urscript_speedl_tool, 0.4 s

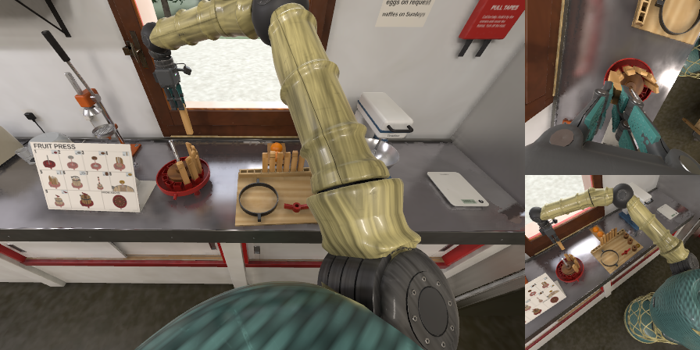R -349 380 791, 1 100 0, 0 0 -100, 11. Base. Head -40 45. Camera 752, 0 71 71, 100 0 0

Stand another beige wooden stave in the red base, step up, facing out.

speedl(in_tool([-0.101, 0.040, 0.146, -0.01, 0.02, 0.02]), a=5)
rq_move(255)
set_base([0.000, 0.000, 0.000])
set_head([0.00, 0.00])
